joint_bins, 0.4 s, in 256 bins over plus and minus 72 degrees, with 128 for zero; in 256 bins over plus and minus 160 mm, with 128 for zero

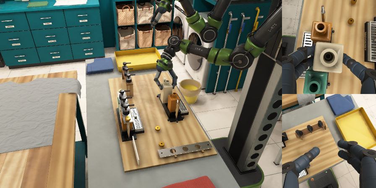R joints 16 11 137 36 -113 107, 515 -304 406, 43 -25 -87, -35 -93 9, 36, tips 0 -27 146, 12 25 146, -12 25 146. L joints -43 18 77 -47 -82 -146, 515 -10 156, 1 50 -87, 100 1 1, 44, tips 0 30 144, 12 -31 146, -12 -31 146. Torso joints 838. Base. Camera 856 943 835, -16 -79 -59, -98 21 -1

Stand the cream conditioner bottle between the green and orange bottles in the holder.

128 128 128 128 128 128 73 128 128 128 128 128 128 128 128 128 127 126 130 128 127 128 58 128 128 128 128 128 128 128 128 128 128 128 128 128
